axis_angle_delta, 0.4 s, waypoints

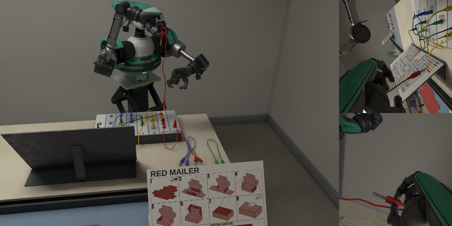R 585 -216 601, 88 -2 -48, 3 100 1, 2, tips 18 34 106, 19 57 108, 7 45 62, -10 43 56, -22 42 51. L 561 -121 313, 56 -70 -45, 77 63 -1, 17, tips 17 -24 106, 17 -70 107, 6 -43 74, -10 -40 66, -22 -39 60. Base. Camera 1641 -987 924, -70 53 -48, 61 80 0

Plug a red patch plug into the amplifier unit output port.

right position: 0.0 -0.1 0.0; rotation: -0.12 0.86 -0.49 0.9; gripper: 0.0; thumb: 0.1 0.7 -0.3; index: 0.1 -0.7 -0.4; middle: 0.0 0.0 0.0; ring: 0.0 0.0 0.0; little: 0.1 -0.1 0.1
left position: -0.1 -0.1 0.0; rotation: 0.27 0.18 0.95 0.7; gripper: 1.7; thumb: 0.0 0.0 0.0; middle: 0.0 0.0 0.1; ring: 0.0 0.0 0.0; little: 0.1 0.0 0.0
base: 0.0 0.0 0.0
